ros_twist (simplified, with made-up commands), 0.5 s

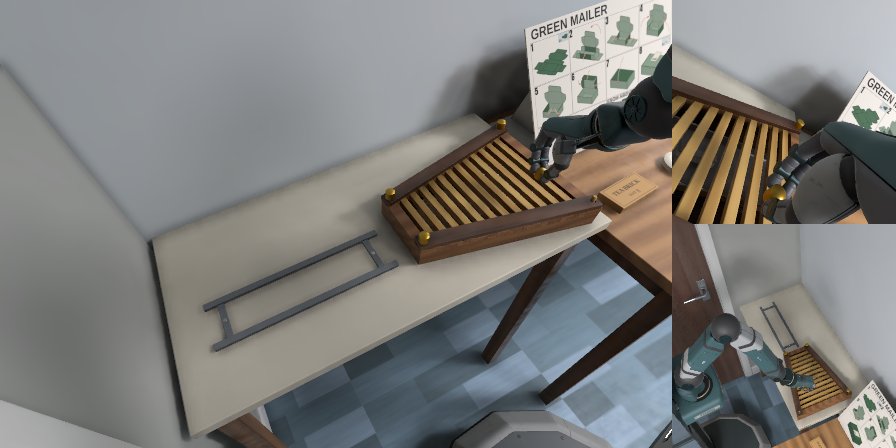R 487 -164 109, 2 4 -100, 89 -45 0, 9, tips 15 34 124, 24 58 125, 6 58 125. Base. Camera 222 357 594, 58 -25 -78, -49 -87 -9

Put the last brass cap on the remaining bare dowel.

twist: {linear: {x: -0.110, y: -0.106, z: -0.006}, angular: {x: -0.05, y: 0.03, z: -0.25}}
gripper: {position: 0.000}
thumb: {thumb_x: 0.000, thumb_y: 0.000, thumb_z: 0.000}
index: {index_x: 0.000, index_y: 0.000, index_z: 0.000}
middle: {middle_x: 0.000, middle_y: 0.000, middle_z: 0.000}
cmd_vel: {linear: {x: 0.000, y: 0.000}, angular: {z: 0.000}}
